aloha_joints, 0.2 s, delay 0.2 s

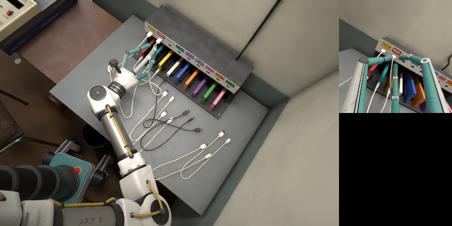R joints 11 49 -42 119 137 61 -1, 626 -295 159, 97 -22 -7, -22 -98 -1, 22, tips 0 -17 200, 15 9 199, -15 8 200. Torso joints 464. Base. Camera 180 -464 841, 32 3 -95, 33 -94 8
[0.184, 0.863, -0.728, 2.069, 2.387, 1.058, -0.019, 0.12, 0.000, -0.017, 0.200, 0.015, 0.009, 0.199, -0.015, 0.008, 0.200, 0.464, 0.000, 0.000, 0.000]

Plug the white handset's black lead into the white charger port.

[0.128, 1.056, -0.657, 2.140, 2.554, 0.831, 0.231, 0.11, 0.000, -0.016, 0.200, 0.015, 0.008, 0.199, -0.014, 0.008, 0.200, 0.464, 0.000, 0.000, 0.000]
